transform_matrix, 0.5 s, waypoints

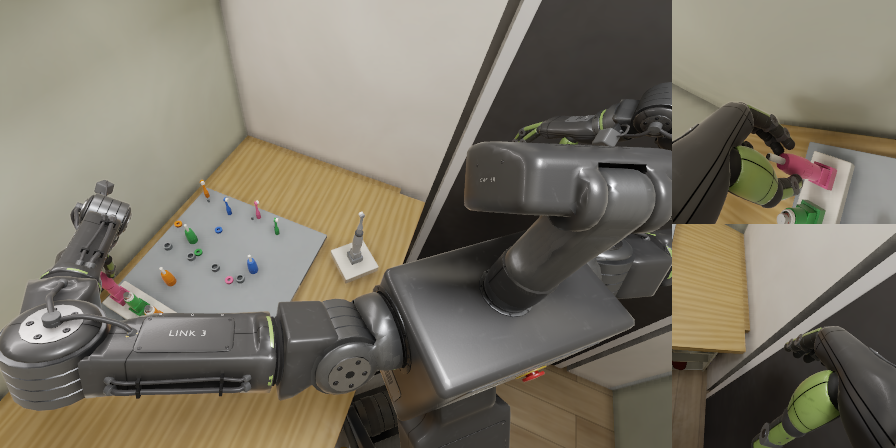R 284 -317 350, 1 0 -100, 96 29 0, 96, tips 15 -12 123, 21 106 124, 4 106 125, -13 107 122, -28 104 102. L 391 642 160, -1 0 -100, 1 -100 0, 29, tips 15 -25 125, 24 -68 126, 6 -69 126, -10 -40 66, -22 -40 59. Base. Camera -82 285 848, 54 -22 -81, -31 -95 5
right matrix: -0.290 0.957 0.006 0.284 0.957 0.290 -0.004 -0.317 -0.006 0.004 -1.000 0.350; gripper: 0.096; thumb: 0.015 -0.012 0.123; index: 0.021 0.106 0.124; middle: 0.004 0.106 0.125; ring: -0.013 0.107 0.122; little: -0.028 0.104 0.102
left matrix: 1.000 0.014 -0.008 0.391 0.014 -1.000 0.003 0.642 -0.008 -0.003 -1.000 0.160; gripper: 0.029; thumb: 0.015 -0.025 0.125; index: 0.024 -0.068 0.126; middle: 0.006 -0.069 0.126; ring: -0.010 -0.040 0.066; little: -0.022 -0.040 0.059
base: 0.000 0.000 0.000

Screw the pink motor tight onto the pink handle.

right matrix: -0.290 0.957 0.006 0.286 0.957 0.290 -0.004 -0.318 -0.005 0.004 -1.000 0.350
left matrix: 0.869 0.495 -0.010 0.394 0.495 -0.869 0.001 0.641 -0.008 -0.006 -1.000 0.159; thumb: 0.015 -0.024 0.125; middle: 0.006 -0.070 0.126; little: -0.021 -0.040 0.059
